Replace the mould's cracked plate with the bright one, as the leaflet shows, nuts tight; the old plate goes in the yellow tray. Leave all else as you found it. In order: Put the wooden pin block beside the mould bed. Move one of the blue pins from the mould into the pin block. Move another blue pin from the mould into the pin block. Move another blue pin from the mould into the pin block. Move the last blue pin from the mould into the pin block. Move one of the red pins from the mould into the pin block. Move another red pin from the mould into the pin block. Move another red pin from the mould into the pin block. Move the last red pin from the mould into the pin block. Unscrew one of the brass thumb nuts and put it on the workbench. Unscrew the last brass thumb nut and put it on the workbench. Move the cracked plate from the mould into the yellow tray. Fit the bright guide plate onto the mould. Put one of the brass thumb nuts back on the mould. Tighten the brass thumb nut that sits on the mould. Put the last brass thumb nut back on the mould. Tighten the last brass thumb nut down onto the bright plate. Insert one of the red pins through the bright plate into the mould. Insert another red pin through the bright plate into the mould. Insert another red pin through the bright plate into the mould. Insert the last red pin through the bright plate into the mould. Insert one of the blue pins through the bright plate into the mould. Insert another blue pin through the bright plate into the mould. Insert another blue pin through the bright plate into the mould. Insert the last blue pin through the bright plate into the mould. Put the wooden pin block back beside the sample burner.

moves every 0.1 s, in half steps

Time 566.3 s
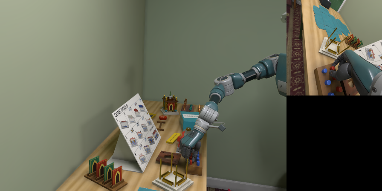C513 R561639517500600500417500444002t515534624i516560625m506543574r490540566l479539559e618569603

Rl501500497
Rt500507498m500500497r500500497
R503490500t501507498m500500497r500500497l501501497
R503476500m500500497r500500497
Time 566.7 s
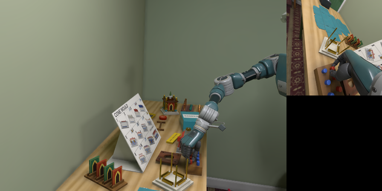C513 R561638517500600500417500444002t515535624i516559626m506543570r490540562l479539556e618569604

R502452499m500500497r500500497l500500498
R503428500m500500497r500501497l500500498
R503414513
R504414538502498499500m500500497l500501499
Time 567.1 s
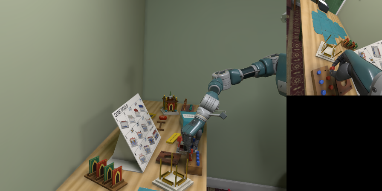C513 R561624519500600500417500444002t515535624i516559626m507544567r490541559l479540553e615562608

R503432566
R502460589500496500500m500501498r499501499l500501499
R502486602500496500500
R505498605
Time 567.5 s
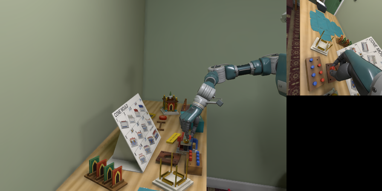C513 R561616537500600500419500442002t515535624i516559626m507545564r490542558l478541552e612557626

R505500605502496499500e515504595
R505500605
R503500603500496500500
R504500600499496498500
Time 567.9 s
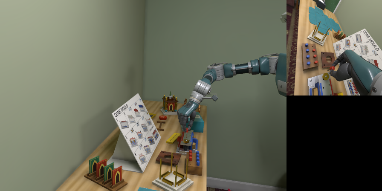C513 R561616559499600500420499440002t515535624i516559626m507545564r490542558l478541552e617557646

R505504589
R504512568502498499500
R503518540
R501520514
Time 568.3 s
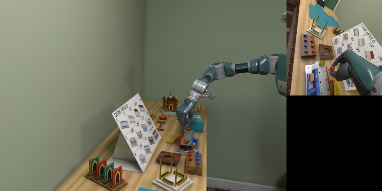C513 R561619572500600500421500439002t515535624i516559626m507545564r490542558l478541552e622557658

R501518502
R503512498
R503506498
hold
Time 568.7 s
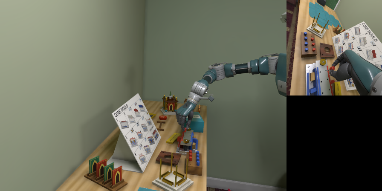C513 R561621572500600500421501439002t515535624i516559626m507545564r490542558l478541552e622558658

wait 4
R502498496
hold
hold
hold
R503506498
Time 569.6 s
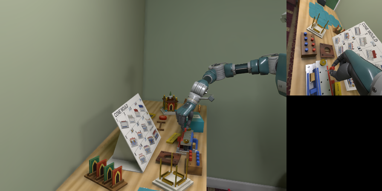C513 R561621572500600500421501439002t515535624i516559626m507545564r490542558l478541552e622558658

R502514496
R502516496
R500510497
hold
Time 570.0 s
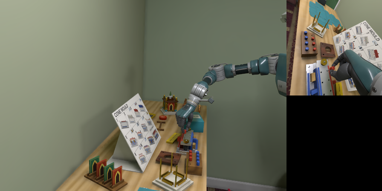C513 R561624572500600500421501439002t515535624i516559626m507545564r490542558l478541552e622559657

R500500497
hold
hold
hold
R500502500
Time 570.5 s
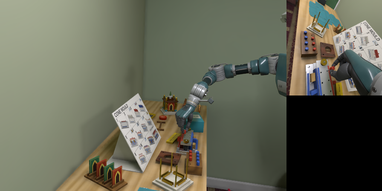C513 R561624572500600500421500439002t515535624i516559626m507545564r490542558l478541552e622559657

R497506500
R500510500
R503512498
R503512498
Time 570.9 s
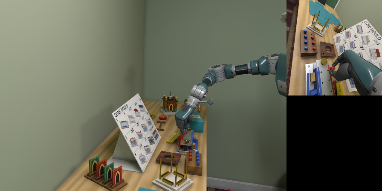C513 R560627572500600500421501439002t515535624i516559626m507545564r490542558l478541552e622560657

R503512498
R502512499
R503512500
R503510498
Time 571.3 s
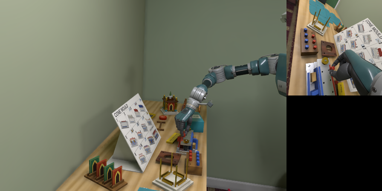C513 R560629572500600500421500439002t515535624i516559626m507545564r490542558l478541552e622562656

R503510498
R503510498
R503512500
R504512499
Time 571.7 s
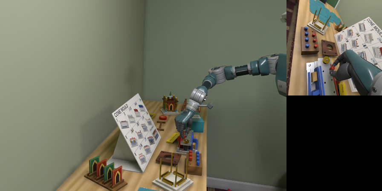C513 R561632572500600500421501439002t515535624i516559626m507545564r490542558l478541552e622563656

R503510498t501503499i501496499
R502506499t500501500i500499500
R502504499t500499500i500501500
Rt500499500i500502500
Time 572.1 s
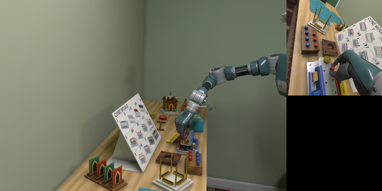C513 R561633572500600500421501439004t515533625i516561626m507545564r490542558l478541552e622564656

Rt500498500i500502500
Rt500497500i499503500
Rt500496500i499504500m500499503r500500502l500500502
Rm500499505r501498503l500500503
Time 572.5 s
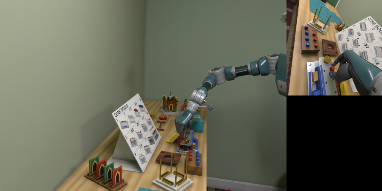C513 R561633572500600500421500439009t515530624i515564626m507544566r490541559l478541553e622564656

Rt500498500m500500505r500499506l500499503
R502498499m500501504l500500503
R502488499m499501503r500500504l500500502
R502470499
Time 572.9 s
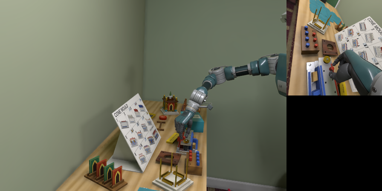C513 R561632572500600500421500439011t515529624i515566626m506544571r490540564l478540557e622563656

R503464475m500500502r500500502l501500501
R505474441500502500500m500500502
R505490408l500500501
R503504392500504500500m500500501l500499501
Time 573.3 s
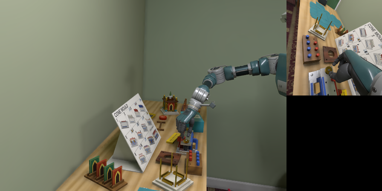C513 R561627559501600500420501439011t515529624i515566626m506544573r490540566l478540558e619562649

R504514386m500499501
R506516387500504503500
R506516390500506503500l501500501
R505514395
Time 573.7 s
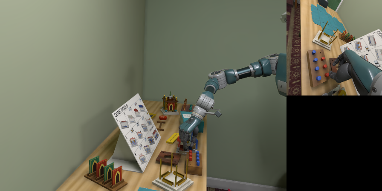C513 R561631536500600500418500442011t515529624i515566626m506543574r490540566l479539559e615566628

R506512415500504500500
R505508441
R503504468
hold
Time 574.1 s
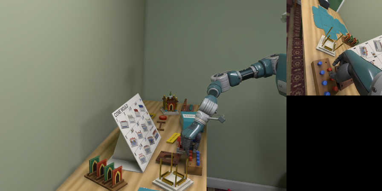C513 R562633525501600500418501443011t515529624i515566626m506543574r490540566l479540559e615567614

hold
hold
hold
hold
R501500502
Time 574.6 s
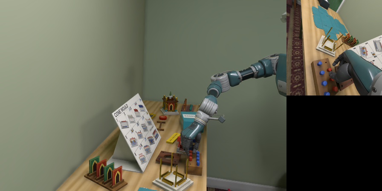C513 R562633525500600500418500443011t515529624i515566626m506543574r490540566l479540559e615567614

hold
hold
hold
R503510498
R503520498
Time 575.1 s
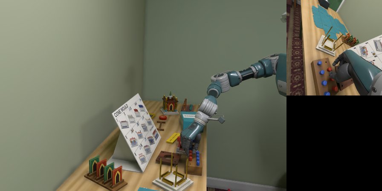C513 R562634525500600500418500443011t515529624i515566626m506543574r490540566l479540559e615567614

R503528498
R502526499t500503500i500495500
R502520499t500505500i501493500
R503510498t500505500
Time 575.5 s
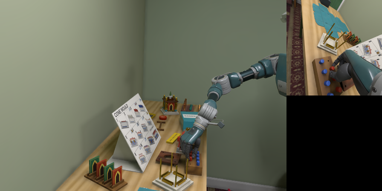C513 R562639525500600500418500443005t515532625i516561626m506543574r490540566l479540559e616570613

Rt500502500i500496499
Rt501506498i501492497m500500499r500500498l500500499
Rt501507498i502491497m500500497r500500497l500500497
Rt501507498i501493498
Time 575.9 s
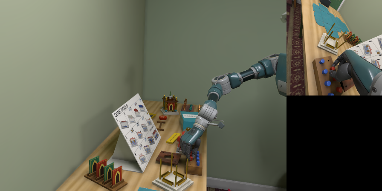C513 R562639525500600500418500443002t515533624i516558625m506544572r490540564l479540557e617570613

R503498500m500500497r500500497l501500498
R503484500m500500497r500500497l501501498
R502466499m500500497l500500498
R502438499m500500497r500500497l500500498
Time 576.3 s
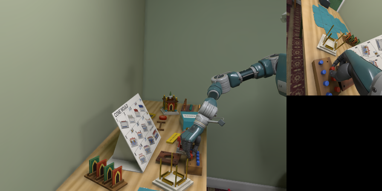C513 R562635525500600500418500443002t515533624i516558625m506544569r490540561l479540555e616569613

R502418506
R502412526m500500497r500501498l500501498
R503420550500498500500
R502448579e498480582
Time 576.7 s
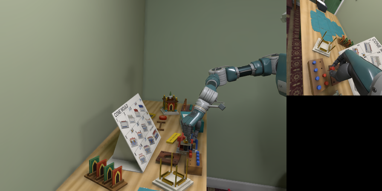C513 R562618532500600500418500443003t515533624i516558625m506544565r490541559l478541553e613560622

R504476598500496500500m500501499r500501499
R505496605
R503498606502496499500
R505500605502496499500
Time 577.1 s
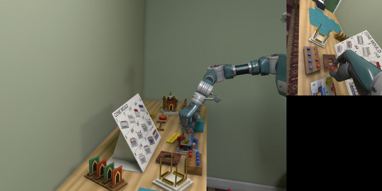C513 R562616554500600500419500441003t515533624i516558625m507545565r490542558l478541553e616558642

R505498605500496500500
R505500602500496500500
R504502598
R504508580502498499500
